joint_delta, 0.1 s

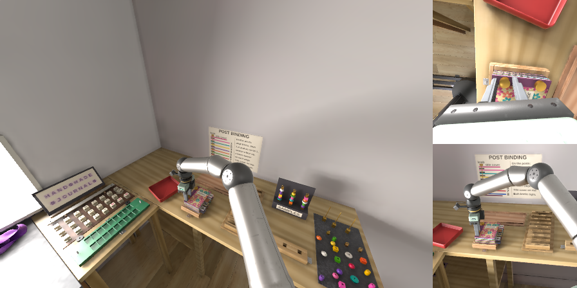R joints -1 57 38 69 -34 65 -26, 650 227 79, 0 0 -100, 91 -41 0, 33. Torso joints 474. Base. Camera 23 138 736, 88 -11 -46, -12 -99 0

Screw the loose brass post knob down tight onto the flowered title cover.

R521517546500456514247500 B500500500
